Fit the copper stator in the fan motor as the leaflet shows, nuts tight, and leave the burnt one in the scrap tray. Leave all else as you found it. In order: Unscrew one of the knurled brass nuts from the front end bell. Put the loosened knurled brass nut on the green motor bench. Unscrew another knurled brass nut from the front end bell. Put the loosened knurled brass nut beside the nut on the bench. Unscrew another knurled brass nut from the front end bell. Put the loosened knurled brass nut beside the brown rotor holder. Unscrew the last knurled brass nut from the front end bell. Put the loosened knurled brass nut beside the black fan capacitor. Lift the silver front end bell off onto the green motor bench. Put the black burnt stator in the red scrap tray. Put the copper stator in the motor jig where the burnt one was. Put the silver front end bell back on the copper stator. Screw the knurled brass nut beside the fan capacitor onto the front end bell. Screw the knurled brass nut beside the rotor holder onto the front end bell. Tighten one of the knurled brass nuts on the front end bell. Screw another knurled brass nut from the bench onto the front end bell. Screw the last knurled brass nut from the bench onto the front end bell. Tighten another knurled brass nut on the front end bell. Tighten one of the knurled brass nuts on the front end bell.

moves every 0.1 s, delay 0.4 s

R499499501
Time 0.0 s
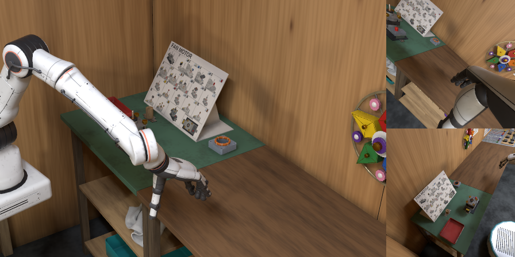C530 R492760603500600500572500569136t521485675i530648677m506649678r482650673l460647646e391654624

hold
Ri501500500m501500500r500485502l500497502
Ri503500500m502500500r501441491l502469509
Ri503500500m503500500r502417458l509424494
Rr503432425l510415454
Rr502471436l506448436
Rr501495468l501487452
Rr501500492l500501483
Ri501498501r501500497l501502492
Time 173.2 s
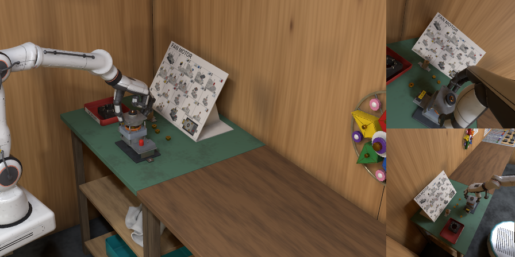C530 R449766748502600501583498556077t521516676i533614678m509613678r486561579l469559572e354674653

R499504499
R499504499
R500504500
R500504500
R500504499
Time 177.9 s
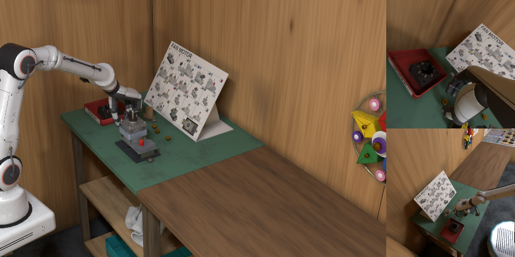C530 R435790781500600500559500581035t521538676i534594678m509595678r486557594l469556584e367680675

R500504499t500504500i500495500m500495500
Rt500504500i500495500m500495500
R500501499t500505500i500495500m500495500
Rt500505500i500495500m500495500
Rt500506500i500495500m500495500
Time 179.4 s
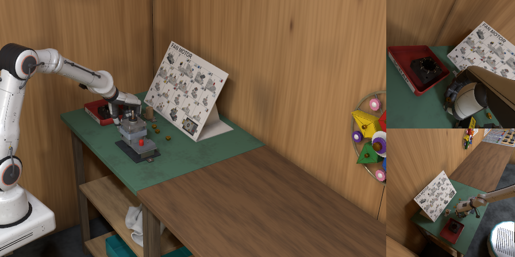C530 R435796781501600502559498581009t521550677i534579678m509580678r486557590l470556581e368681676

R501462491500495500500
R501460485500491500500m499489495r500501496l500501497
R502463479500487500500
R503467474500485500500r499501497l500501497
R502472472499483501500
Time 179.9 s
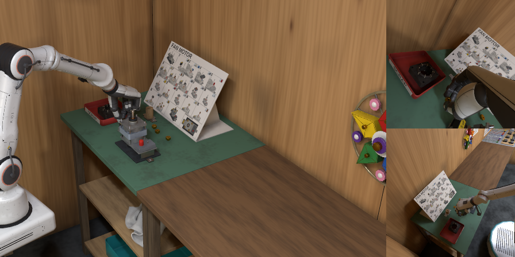C530 R435785780502600503557496582008t521550676i534579678m509580678r486558584l470558576e366679672

R502476472499483501500r499502498
R503477472500482501500
R502477471500482501500
R502478471499482501500
R502481472499483501500
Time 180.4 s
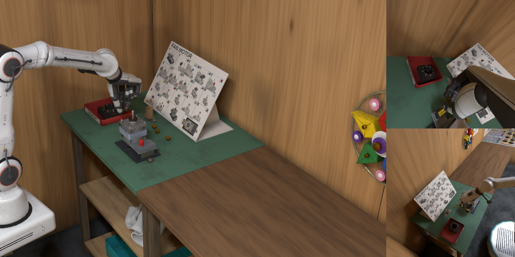C530 R436768768502600503534497594008t521550676i534579678m509580678r486559580l469560573e361676661

R503487473499484501500
R502502481499489501500
R501518490499494502500
R500524497
R500517499
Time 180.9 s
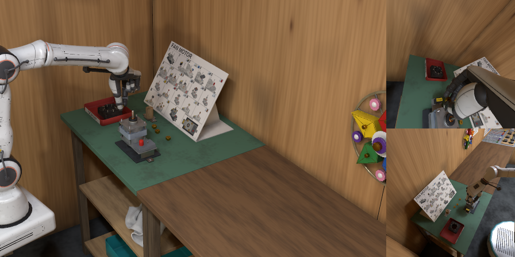C530 R437756753501600504502496600008t521550676i534579678m509580678r486560580l469560572e360675656

R499508499499500500500
hold
hold
hold
R500500499
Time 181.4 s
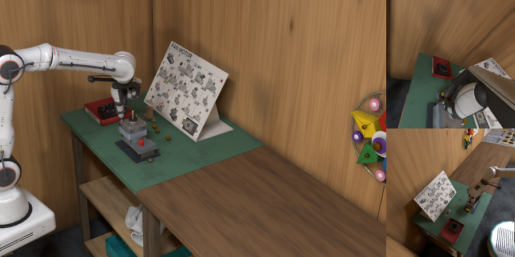C530 R437764750499600504494496600008t521550676i534579678m509580678r485560580l469560572e363676658

R500502500
R500504500t502522493i497488495r500501500
R500504500
R500504499
R499504499
R500505499
R500504499
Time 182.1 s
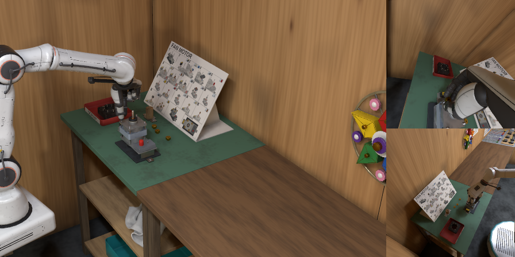C530 R437765750500600503493497600008t521550677i534579678m509580678r486560580l469560572e363676658

R500503499
R500499499
hold
hold
hold
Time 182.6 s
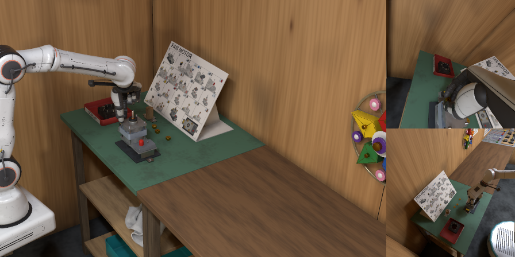C530 R437768750499600503494497600008t521549677i534578678m509579677r486561580l469560572e364676659

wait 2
Rt502515496i498493498m499493497
R500498500t500504499i499498499m500498499
Rt500499500i500501500m500501500
Rt500499500i500501500m500502500
R500499500499500500500t500499500i500502500m500502500
R500500501497501499500t500498500i500502500m500502500
R500500504t500494500i500508500m500507500r500499502l500499502
R499500507499500500500t500488499i500515500m500512500r500498506l500499505
R498500510t500489499i499512500m500511500r500498505l500498506
R496500512t500492498r500498509l502496506
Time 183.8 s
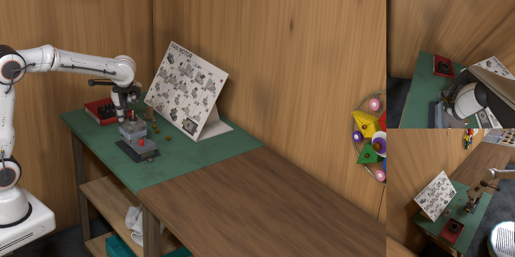C530 R437768750500600503493497600013t521547677i534581678m509582678r486561580l469560572e364676659

R493499509t500499499l501497505
R490498506t501504500r500499507l501499505
R489498507t502509500r500500503
R491499511t503512499r500500502l501500502
R496499511t502515499
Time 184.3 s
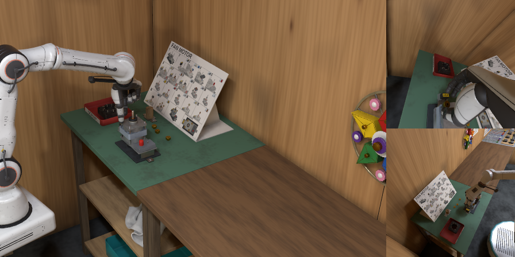C530 R436768754500600500494500600043t520531676i534595678m509595678r486558587l469557579e365677661

R503499509t499515498
R510499503t498510499
R514499498t496505499
R515500496
R513500494t493496501
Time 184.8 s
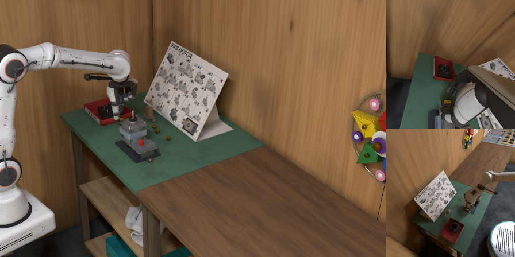C530 R432768759500600499494500600040t524533677i533595678m509595678r486557594l470555584e365676662

R511500490t493491502
R509500486t494487502
R504500486t496483503
R496501489t500484503
R490500494t502488502
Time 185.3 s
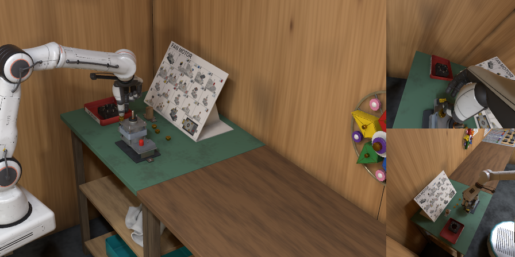C530 R438768760500600500494500600024t524550674i533595678m509595678r486557594l470555584e368678664

R487499499t503493501
R487499502t504498500
R488500503t504503500
R489499507t505506500
R491499511t505509499
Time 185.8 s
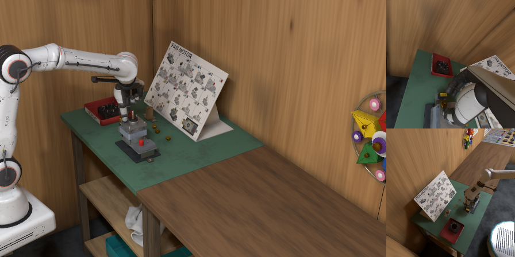C530 R438768755500600500494500600042t517532677i533595678m509595678r486557594l470555584e367677662

R497499511t503512499
R504499508t500513498
R510499503t498511499
R514499499t496508499
R516499496t493506499
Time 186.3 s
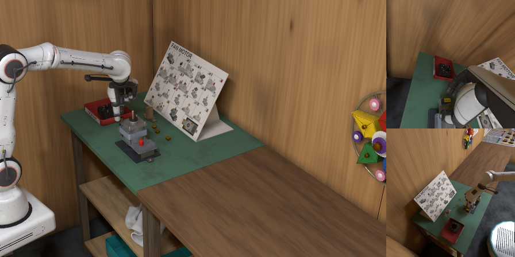C530 R433768758500600500494500600047t523527678i533595678m509595678r486557594l470555584e364676661

R516499495t488501499
R513500490t489493501
R510501486t491489502
R505500485t493483503
R497500489t498483503
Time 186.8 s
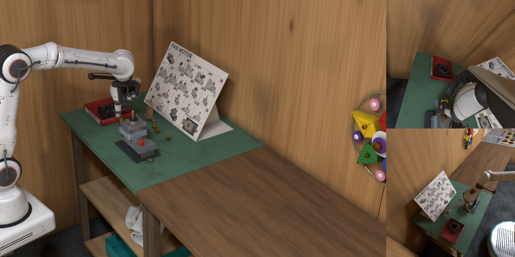C530 R436768760499600500495500600027t529547675i533595678m509595678r486557594l470555584e367677663

R490500495t501488502
R488499499t503494501
R487499502t504499500
R488499504t505503500
R489499508t506507500
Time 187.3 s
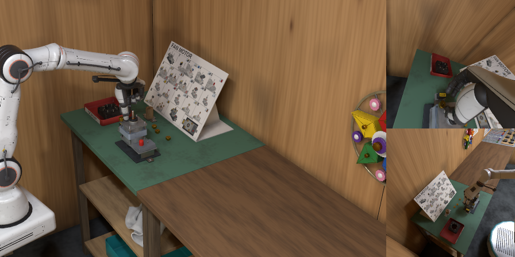C530 R439768755500600500494500600037t516537676i533595678m509595678r486557594l470555584e367677662

R491499511t506510499
R497499511t504514499
R504499509t501514498
R511499503t499511498
R514499499
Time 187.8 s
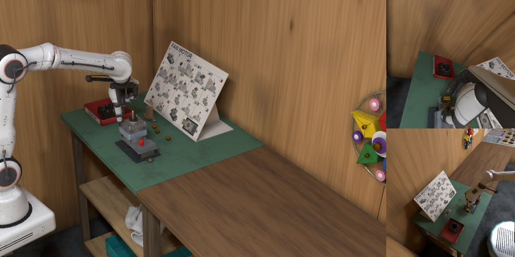C530 R434768756500600500494500600049t519525678i533595678m509595678r486557594l470555584e364676661

R515500496t494502499
R514499495t492497501
R512500490t491492502
R510501486t492488503
R505500486t492482504
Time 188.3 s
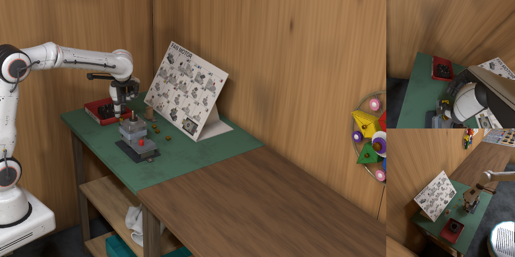C530 R435768760499600500494500600029t528545675i533595678m509595678r486557594l470555584e367677663

R497500488t497479504
R490500494t501485502
R488499499t503492501
Rt504503500
R497500500t505508499
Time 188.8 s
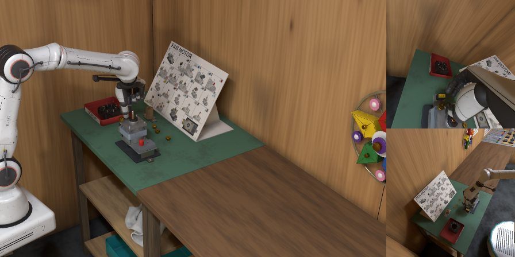C530 R440768756500600500494500600030t517544676i533595678m509595678r486557594l470555584e368677663

Rt505510499
Rt504511498
Rt505511498
R494499502t505513498
R490498505t505513498
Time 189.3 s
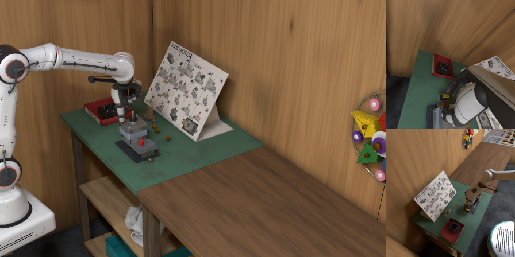C530 R436768755500600500494500600044t519530678i533595678m509595678r486557594l470555584e365677661

R488498509t505515498
R491498513t503517497
R498499512t499515497
R504500508t498506499
R509499502t497495501
R512499498t497492502
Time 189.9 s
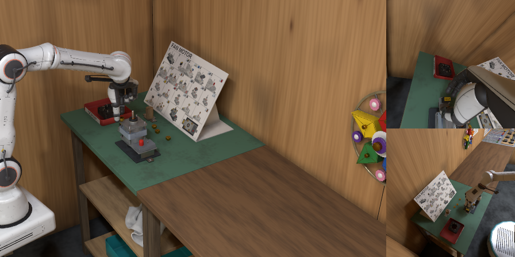C530 R433768757500600500494500600037t526537677i533595678m509595678r486557594l470555584e364676661

R513499496t498492502
R512500494t496490502
R511501490t494487502
R510501486t493483503
R505501485t492478504
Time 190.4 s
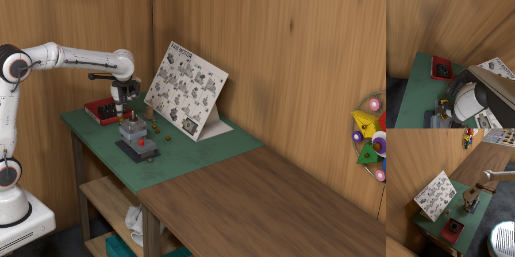C530 R436768760500600500494500600027t525547675i533595678m509595678r486557594l470555584e367677663

R496500487t497477504
R489500494t501487501
R488499499t502502500
R488500502t503508499
R488499503t503510499
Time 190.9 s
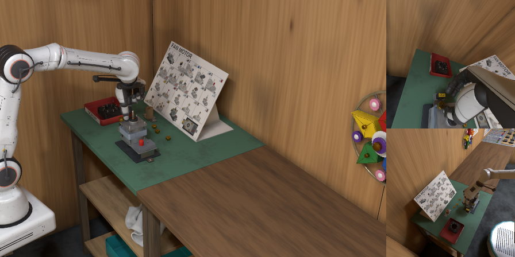C530 R440768756500600500494500600040t518534677i533595678m509595678r486557594l470555584e368677663

R489498508t504511499
R491499512t504514498
R497499512t502516498
R504499509t499515497
R510499503t497509498
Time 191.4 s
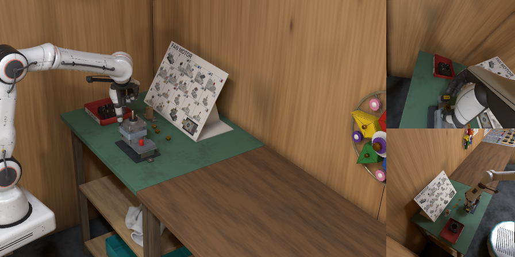C530 R434768756500600500494500600046t519528678i533595678m509595678r486557594l470555584e364676661

R513499499t496504499
R514499496t495500500
R513499495t495495501
R510500491t496492502
R508500487t495488503
